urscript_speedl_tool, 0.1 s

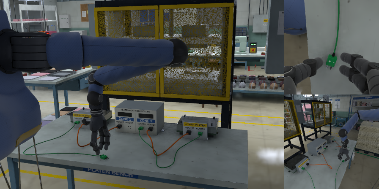R -226 646 1466, 5 100 -1, 35 -1 94, 36, tips 0 -30 176, 15 28 178, -15 28 178. Base. Camera 700, -1 24 97, 100 3 0

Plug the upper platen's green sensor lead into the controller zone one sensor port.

speedl(in_tool([-0.004, 0.002, 0.025, 0.00, 0.00, 0.00]), a=5)
rq_move(195)
set_thumb([0.000, 0.000, 0.000])
set_index([0.000, 0.000, 0.000])
set_middle([0.000, 0.000, 0.000])
set_base([0.000, 0.000, 0.00])
